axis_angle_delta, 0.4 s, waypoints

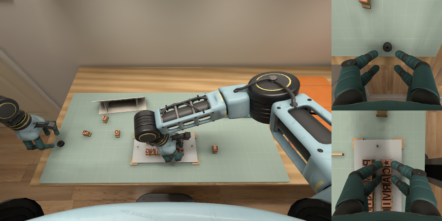R 313 -38 852, 1 -42 -91, -100 -1 0, 16, tips 19 -16 131, 19 16 131, -19 16 131, -19 -17 131. L 353 453 864, 0 0 -100, -100 0 0, 34, tips 19 25 131, 19 -26 131, -19 -25 131, -19 25 131. Base. Head 0 57. Camera 123 3 1430, 54 0 -84, 0 -100 0

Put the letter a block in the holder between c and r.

right position: 0.0 0.0 -0.1; rotation: 0.69 -0.62 0.37 0.1; gripper: 2.0; thumb: 0.0 -0.5 0.0; index: 0.0 0.5 0.0; middle: 0.0 -0.5 -0.2; ring: 0.0 0.6 -0.3
left position: 0.0 -0.1 0.0; index: 0.0 0.0 0.0; middle: 0.0 0.0 0.0; ring: 0.0 0.0 0.0
base: 0.0 0.0 0.0
